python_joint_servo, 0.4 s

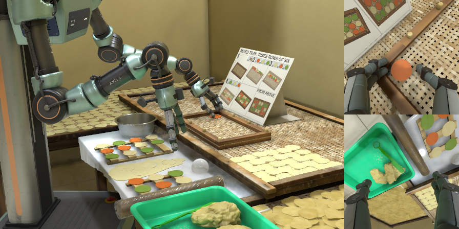R joints 3 6 117 7 -108 -87, 452 -259 229, 20 0 -98, 0 100 0, 126, tips 0 -75 146, 12 74 147, -12 74 147. L joints 3 36 69 55 -44 47, 536 488 96, 57 -9 -82, -32 -94 -12, 61, tips 0 40 146, 12 -38 147, -12 -38 147. Torso joints 497. Base. Camera 599 -1537 653, -12 96 -27, 99 11 -5
right.servo_j([0.046, 0.109, 2.043, 0.114, -1.880, -1.520])
right.gripper.move(0.126)
right.move_thumb(0.000, -0.075, 0.146)
right.move_index(0.012, 0.074, 0.147)
right.move_middle(-0.012, 0.074, 0.147)
left.servo_j([0.050, 0.628, 1.206, 0.954, -0.770, 0.826])
left.gripper.move(0.061)
left.move_thumb(0.000, 0.040, 0.146)
left.move_index(0.012, -0.038, 0.147)
left.move_middle(-0.012, -0.038, 0.147)
torso.move(0.497)
base.move(0.000, 0.000, 0.000)

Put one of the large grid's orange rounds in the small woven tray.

right.servo_j([0.045, 0.109, 2.044, 0.114, -1.881, -1.519])
left.servo_j([-0.012, 0.675, 1.313, 0.963, -0.791, 0.888])
left.gripper.move(0.063)
left.move_index(0.012, -0.039, 0.147)
left.move_middle(-0.012, -0.040, 0.147)
